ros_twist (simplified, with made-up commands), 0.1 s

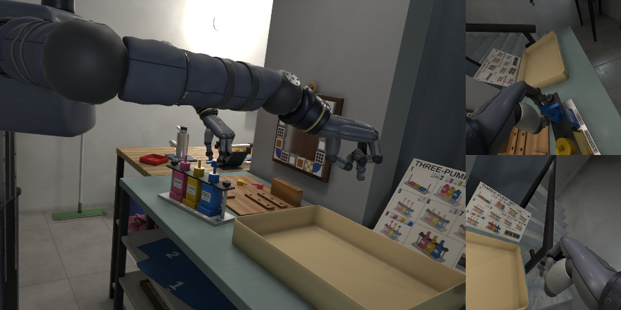R 688 -331 297, 43 1 -90, 90 -1 43, 0, tips 21 44 80, 18 47 124, 6 44 75, -10 40 66, -22 39 60. L 466 143 181, 1 -1 -100, -72 69 -1, 17, tips 15 -32 124, 24 -64 125, 6 -63 124, -10 -42 56, -22 -42 51. Base. Camera 357 -963 456, 14 97 -22, 99 -11 12

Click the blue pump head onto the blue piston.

right_twist: {linear: {x: 0.000, y: 0.000, z: 0.000}, angular: {x: 0.00, y: 0.00, z: 0.00}}
right_gripper: {position: 0.000}
right_thumb: {thumb_x: 0.000, thumb_y: 0.000, thumb_z: 0.000}
right_index: {index_x: 0.000, index_y: 0.000, index_z: 0.000}
right_middle: {middle_x: 0.000, middle_y: 0.000, middle_z: 0.000}
right_ring: {ring_x: 0.000, ring_y: 0.000, ring_z: 0.000}
right_little: {little_x: 0.000, little_y: 0.000, little_z: 0.000}
left_twist: {linear: {x: -0.002, y: 0.003, z: -0.039}, angular: {x: 0.00, y: 0.00, z: 0.00}}
left_gripper: {position: 0.001}
left_thumb: {thumb_x: 0.005, thumb_y: -0.040, thumb_z: -0.025}
left_index: {index_x: -0.005, index_y: 0.020, index_z: -0.010}
left_middle: {middle_x: -0.001, middle_y: 0.021, middle_z: -0.010}
left_ring: {ring_x: 0.000, ring_y: 0.000, ring_z: 0.000}
left_little: {little_x: 0.000, little_y: 0.000, little_z: 0.000}
cmd_vel: {linear: {x: 0.000, y: 0.000}, angular: {z: 0.00}}
